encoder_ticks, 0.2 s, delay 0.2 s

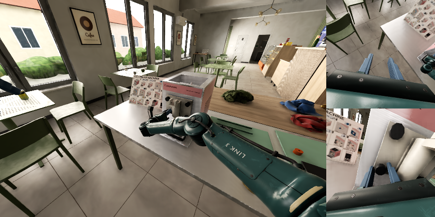R joints 83 -4 -128 43 -157 88 87, 705 -169 155, 71 -71 0, -59 -60 54, 36. L joints 147 68 -119 100 -86 76 30, 510 380 412, 64 0 -77, 0 -100 0, 43. Torso joints 376. Base. Camera 118 -19 529, 85 -18 -50, -20 -98 0
2987,1999,596,2537,261,3054,3042,36,3725,2817,689,3185,1074,2914,2387,43,376,0,0,2048

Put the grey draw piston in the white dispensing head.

3001,1996,604,2604,270,3114,3051,36,3725,2817,689,3185,1074,2914,2387,43,376,0,0,2048
